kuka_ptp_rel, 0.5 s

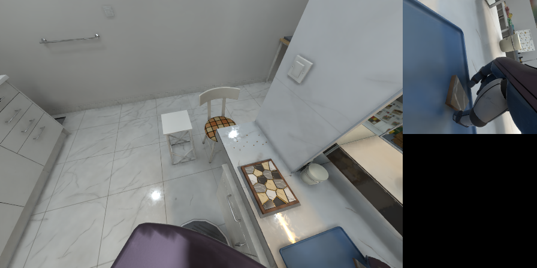R joints -32 51 9 79 22 -21 15, 282 -562 31, -4 -37 -93, 99 -16 2, 28, tips 12 11 104, 13 67 105, 5 37 62, -9 34 55, -18 32 49. Torso joints 862. Base. Camera 118 27 727, 57 25 -78, 41 -91 0

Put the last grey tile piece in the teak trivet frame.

PTP_REL {A1 1.31, A2 4.15, A3 -8.21, A4 -2.40, A5 -9.56, A6 3.07, A7 16.06}
GRIP(28.7)
